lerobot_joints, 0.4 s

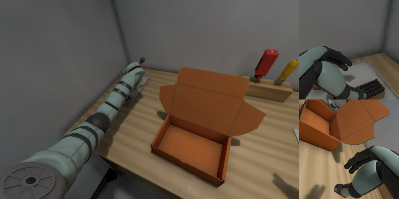R joints 28 90 -17 131 106 -47 4, 437 -225 128, 9 15 -98, 57 80 17, 35, tips 13 16 104, 17 63 106, 3 63 105. L joints 52 38 -2 68 14 -91 140, 700 509 85, 66 15 -74, 13 -99 -8, 53, tips 13 -6 105, 18 -72 105, 3 -72 105. Torso joints 153. Base. Head 30 33. Camera 200 44 516, 57 42 -71, 49 -87 -12
{"right_j1.pos": 28.0, "right_j2.pos": 90.0, "right_j3.pos": -16.8, "right_j4.pos": 131.2, "right_j5.pos": 105.5, "right_j6.pos": -46.6, "right_j7.pos": 4.1, "right_grip.pos": 43, "right_thumb_x.pos": 12.8, "right_thumb_y.pos": 15.6, "right_thumb_z.pos": 104.3, "right_index_x.pos": 17.5, "right_index_y.pos": 62.8, "right_index_z.pos": 105.5, "right_middle_x.pos": 3.3, "right_middle_y.pos": 62.6, "right_middle_z.pos": 105.2, "left_j1.pos": 51.6, "left_j2.pos": 38.3, "left_j3.pos": -2.2, "left_j4.pos": 68.3, "left_j5.pos": 13.6, "left_j6.pos": -91.1, "left_j7.pos": 139.8, "left_grip.pos": 66, "left_thumb_x.pos": 12.7, "left_thumb_y.pos": -6.2, "left_thumb_z.pos": 104.8, "left_index_x.pos": 18.0, "left_index_y.pos": -72.2, "left_index_z.pos": 105.3, "left_middle_x.pos": 3.2, "left_middle_y.pos": -71.8, "left_middle_z.pos": 105.4, "t1.pos": 153.3, "forward.pos": 0.0, "left.pos": 0.0, "turn_left.pos": 0.0, "pan.pos": 30.1, "tilt.pos": 32.9}

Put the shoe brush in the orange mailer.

{"right_j1.pos": 28.0, "right_j2.pos": 90.1, "right_j3.pos": -16.8, "right_j4.pos": 131.2, "right_j5.pos": 105.5, "right_j6.pos": -46.6, "right_j7.pos": 4.2, "right_grip.pos": 43, "right_thumb_x.pos": 12.8, "right_thumb_y.pos": 15.6, "right_thumb_z.pos": 104.3, "right_index_x.pos": 17.5, "right_index_y.pos": 62.7, "right_index_z.pos": 105.5, "right_middle_x.pos": 3.2, "right_middle_y.pos": 62.3, "right_middle_z.pos": 105.3, "left_j1.pos": 52.7, "left_j2.pos": 36.5, "left_j3.pos": -6.1, "left_j4.pos": 58.3, "left_j5.pos": 8.1, "left_j6.pos": -81.4, "left_j7.pos": 142.1, "left_grip.pos": 66, "left_thumb_x.pos": 12.8, "left_thumb_y.pos": -6.2, "left_thumb_z.pos": 104.8, "left_index_x.pos": 17.9, "left_index_y.pos": -72.4, "left_index_z.pos": 105.3, "left_middle_x.pos": 3.2, "left_middle_y.pos": -71.4, "left_middle_z.pos": 105.5, "t1.pos": 153.2, "forward.pos": 0.1, "left.pos": -0.2, "turn_left.pos": 0.0, "pan.pos": 30.0, "tilt.pos": 32.9}
